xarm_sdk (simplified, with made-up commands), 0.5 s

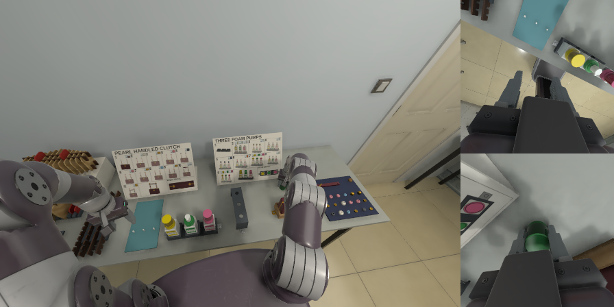R 496 -474 24, 1 0 -100, -55 -84 0, 40. L 341 297 301, -1 0 -100, 18 -98 0, 54. Base. Camera 21 -20 911, 67 -17 -73, -24 -97 0
right.set_servo_cartesian([496.3, -474.5, 24.4, -179.9, -0.5, -33.1])
right.set_gripper_position(360)
left.set_servo_cartesian([340.7, 297.0, 301.0, 179.9, 0.3, 10.6])
left.set_gripper_position(491)
base.move(0.0, 0.0, 0.0)

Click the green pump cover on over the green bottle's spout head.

right.set_servo_cartesian([494.1, -464.4, 50.8, -179.8, -0.4, -32.6])
right.set_gripper_position(329)
left.set_servo_cartesian([310.4, 329.2, 324.1, 180.0, 0.4, 15.2])
base.move(-0.1, -0.2, 0.0)
